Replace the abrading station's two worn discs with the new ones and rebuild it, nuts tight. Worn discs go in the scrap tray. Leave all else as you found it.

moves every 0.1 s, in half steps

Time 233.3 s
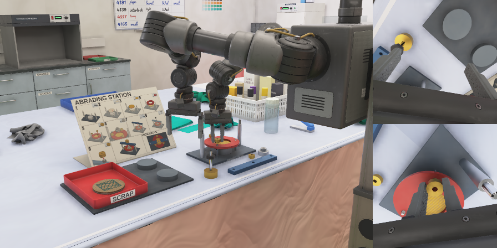C516 R532627638500600500400500494026e584523642 L498606593500600500407500537110e482509541

R499510498e501514502
R499512498e501520504
R502510499e502520506
R500506500
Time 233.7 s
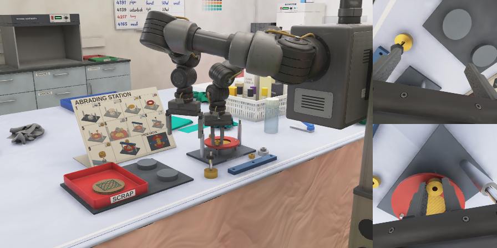C516 R531629638500600500400500494025e584526643 L498606593500600500407500537110e482509540

hold
hold
R500502500501548502500
R500502500501598502500
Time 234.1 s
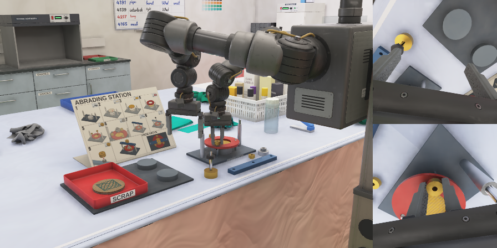C516 R531629638500600500400500505025e585527643 L498606593500600500407500537110e482509540

R500502500500626500500
R500502500500630500500
R500502500501628502500
R498502501500630500500
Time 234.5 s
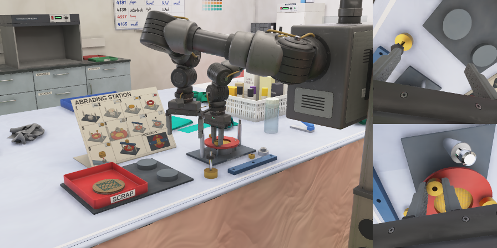C516 R531629638500600500439500579025e586533645 L498606593500600500407500537110e482509540

R498502501500630500500
R500502500500630500500e501516502
R498502501500630500500e500506500
R498502501502630499500e499498496
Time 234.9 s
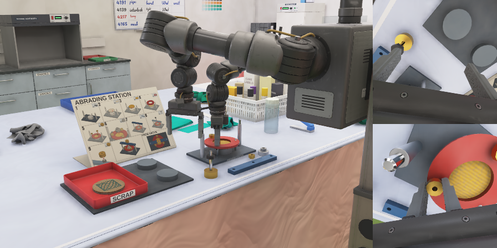C516 R532629638500600500514500599025e587537646 L498605593500600500407500537110e482509540

R498502501502628499500e499502496
R498502501500630500500e500502500
R498502501500630500500e497502500
R500502500502628499500e498500497
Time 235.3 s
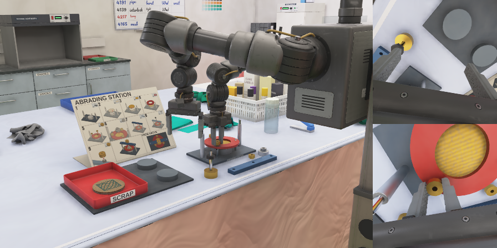C516 R531629638500600500591500541025e587537646 L498605593500600500407500537110e482509540

R500502500500628500500e498500501
R500502500500628500500e501504502
R500502500500628500500e497504500
R500502500500628500500e500502500
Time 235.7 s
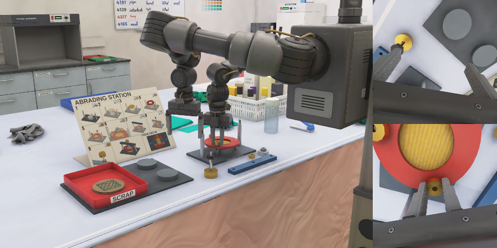C516 R531629638500600500589500455025e587537646 L498605593500600500407500537110e482509541

R500502500500628500500e500502500
R500502500500630500500e500500500
R500502500500628500500e496502498
R500502500500628500500e499502498
